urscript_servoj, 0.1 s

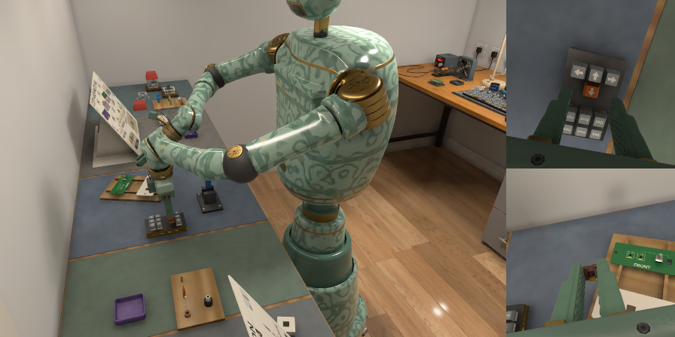R joints 62 48 -83 112 28 -71 -81, 565 -201 948, 81 6 -58, 7 -100 -1, 14. L joints 70 -1 -79 57 98 -105 89, 506 -15 870, -5 0 -100, 0 100 0, 40. Torso joints 368. Base. Camera 554 970 1567, -26 -82 -50, -95 30 0
servoj([1.0885, 0.8437, -1.4523, 1.9484, 0.4953, -1.2453, -1.4052]) # right
rq_move(221) # right
servoj([1.2188, -0.0138, -1.3829, 0.9931, 1.7105, -1.8273, 1.5596]) # left
rq_move(162) # left
set_torso([0.368])
set_base([0.000, 0.000, 0.0000])

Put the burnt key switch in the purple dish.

servoj([1.1049, 0.7522, -1.4827, 1.8886, 0.4752, -1.2455, -1.4022]) # right
rq_move(255) # right
servoj([1.2332, 0.1129, -1.4258, 1.2462, 1.6416, -1.7771, 1.6693]) # left
set_base([0.000, 0.000, 0.0001])
